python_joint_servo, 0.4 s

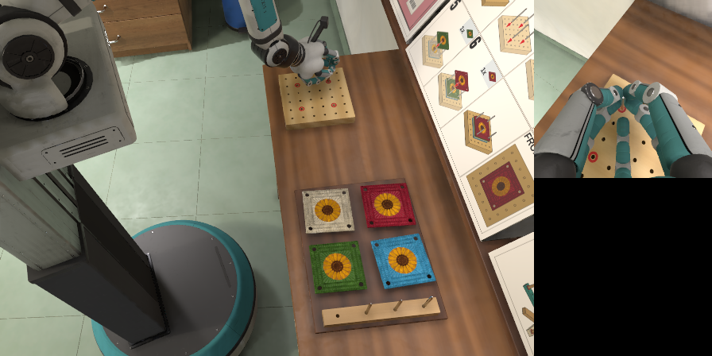R joints -17 67 102 3 -38 142, 679 177 897, 73 18 -66, -37 -71 -60, 24, tips 0 -13 147, 13 -5 147, 6 7 147, -23 31 147, -9 -4 147. Torso joints 888. Camera 242 -611 1755, 14 51 -85, 93 -37 -6
arm.servo_j([-0.291, 1.177, 1.780, 0.056, -0.666, 2.482])
arm.gripper.move(0.024)
arm.move_thumb(0.000, -0.013, 0.147)
arm.move_index(0.013, -0.005, 0.147)
arm.move_middle(0.006, 0.007, 0.147)
arm.move_ring(-0.023, 0.031, 0.147)
arm.move_little(-0.009, -0.004, 0.147)
torso.move(0.888)

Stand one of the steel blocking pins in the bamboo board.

arm.servo_j([-0.291, 1.188, 1.771, 0.055, -0.667, 2.482])
arm.gripper.move(0.009)
arm.move_index(0.012, -0.003, 0.146)
arm.move_middle(0.002, 0.002, 0.144)
arm.move_ring(-0.022, 0.031, 0.147)
arm.move_little(-0.002, -0.002, 0.143)
